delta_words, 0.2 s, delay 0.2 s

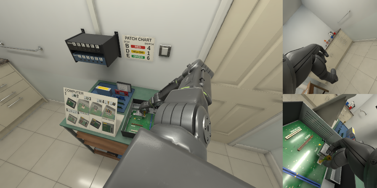R 23 692 472, 0 100 1, -96 0 28, 22, tips 13 21 105, 20 56 105, 5 56 105, -8 34 52, -18 33 47. L -564 395 -104, -40 91 14, 71 40 -58, 28, tips 13 -11 91, 13 -67 92, 5 -36 62, -8 -34 55, -18 -33 50. Base. Head -60 46. Camera 772, 0 72 70, 100 0 0

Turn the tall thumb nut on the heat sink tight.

R right 3 up 3 ccw 30 close 2t499502500i500500500m500499500r500500503l500500501 L right 1 open 1t499501500i500500500m500500500l500500500 B500500500 E501500
